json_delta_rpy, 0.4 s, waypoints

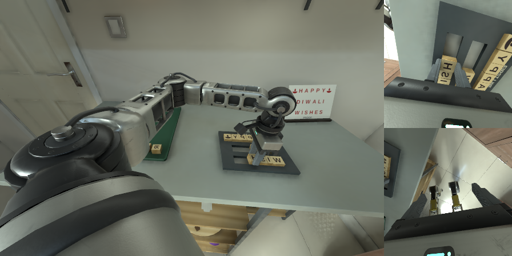R 387 -116 184, 0 0 -100, 0 -100 0, 110. L 445 166 40, 0 0 -100, 68 73 0, 33. Base. Head 52 37. Camera 93 68 390, 49 63 -61, 79 -62 0

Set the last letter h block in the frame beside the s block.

{"left": {"position": {"x": 2.1, "y": -1.5, "z": -6.4}, "grip": 0.18}}
